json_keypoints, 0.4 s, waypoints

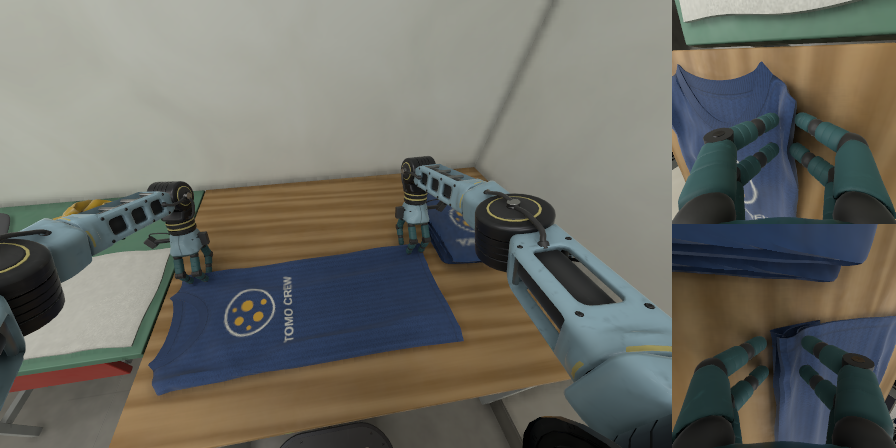R 552 -296 29, -36 0 -93, -93 -3 36, 35, tips 18 -26 131, 19 26 131, -19 25 131, -19 -26 131. L 528 296 29, -36 0 -93, 93 2 -36, 15, tips 19 19 129, 19 -13 128, -19 -13 128, -19 14 128. Base. Camera 135 -11 576, 69 -10 -71, -14 -99 0
{"right": {"points": [594.8, -296.8, 140.5, 577.4, -295.6, 18.6, 525.8, -297.3, 38.5], "thumb": [18.5, -25.6, 130.8], "index": [18.6, 26.0, 131.5], "middle": [-18.6, 25.3, 131.2], "ring": [-18.6, -25.7, 131.0]}, "left": {"points": [572.1, 296.4, 140.3, 544.8, 296.4, 22.2, 512.1, 295.7, 35.0], "thumb": [18.6, 18.6, 129.3], "index": [18.6, -12.7, 128.1], "middle": [-18.6, -13.0, 128.0], "ring": [-18.6, 14.1, 128.1]}, "base": [0.0, 0.0, 0.000]}

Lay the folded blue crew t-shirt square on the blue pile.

{"right": {"points": [598.9, -296.1, 141.4, 584.4, -295.4, 19.1, 532.8, -297.0, 37.6], "thumb": [18.5, -25.2, 130.8], "index": [18.6, 26.5, 131.1], "middle": [-18.6, 25.2, 131.2], "ring": [-18.6, -26.2, 131.8]}, "left": {"points": [575.2, 295.4, 141.7, 552.8, 296.0, 22.3, 517.2, 295.1, 35.0], "thumb": [18.6, 18.5, 130.4], "index": [18.6, -14.8, 130.1], "middle": [-18.6, -15.1, 129.9], "ring": [-18.6, 16.9, 130.2]}, "base": [0.1, 0.0, 0.000]}
